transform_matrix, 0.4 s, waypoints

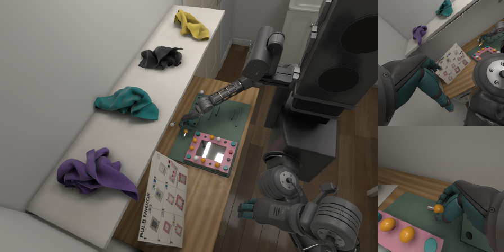R 562 -91 65, -1 51 -86, 100 6 2, 23, tips 15 26 124, 23 65 125, 7 63 125, -10 40 62. L 72 374 574, 0 0 -100, -100 0 0, 96, tips 15 12 123, 21 -106 124, 4 -106 125, -13 -107 122. Base. Camera 159 537 1250, 28 -47 -84, -93 -36 -11
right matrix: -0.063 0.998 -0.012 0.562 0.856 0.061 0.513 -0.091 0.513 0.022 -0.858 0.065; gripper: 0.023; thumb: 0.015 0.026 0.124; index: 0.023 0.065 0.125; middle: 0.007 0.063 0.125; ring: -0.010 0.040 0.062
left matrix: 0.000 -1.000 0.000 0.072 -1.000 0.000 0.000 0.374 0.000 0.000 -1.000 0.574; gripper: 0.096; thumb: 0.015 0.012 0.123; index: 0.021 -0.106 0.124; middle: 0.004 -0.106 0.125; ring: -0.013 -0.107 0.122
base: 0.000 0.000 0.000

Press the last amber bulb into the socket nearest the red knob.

right matrix: -0.307 0.948 0.086 0.487 0.918 0.271 0.290 -0.093 0.252 0.168 -0.953 0.124; gripper: 0.007; thumb: 0.016 0.039 0.121; index: 0.022 0.058 0.124; middle: 0.006 0.057 0.123; ring: -0.010 0.041 0.058
